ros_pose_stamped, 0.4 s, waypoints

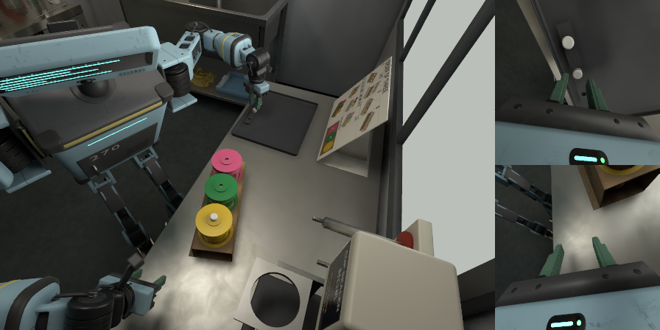R 508 -144 72, -31 49 -82, 84 54 0, 55. L 159 565 53, -1 0 -100, 100 -9 -1, 34. Base. Camera 801 -117 751, -45 46 -77, 69 73 3
right_pose: {position: {x: 0.5075, y: -0.1439, z: 0.0724}, orientation: {x: -0.457, y: -0.836, z: -0.147, w: 0.266}}
right_gripper: {position: 0.0545}
left_pose: {position: {x: 0.1593, y: 0.5651, z: 0.0528}, orientation: {x: -0.739, y: -0.674, z: 0.002, w: 0.004}}
left_gripper: {position: 0.0344}
base: {forward: 0.0000, left: 0.0000, turn_left: 0.000}

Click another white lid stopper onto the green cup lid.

right_pose: {position: {x: 0.5075, y: -0.1438, z: 0.0724}, orientation: {x: -0.457, y: -0.836, z: -0.147, w: 0.266}}
left_pose: {position: {x: 0.1591, y: 0.5688, z: 0.0289}, orientation: {x: -0.739, y: -0.674, z: 0.002, w: 0.004}}
base: {forward: -0.0001, left: 0.0000, turn_left: 0.000}
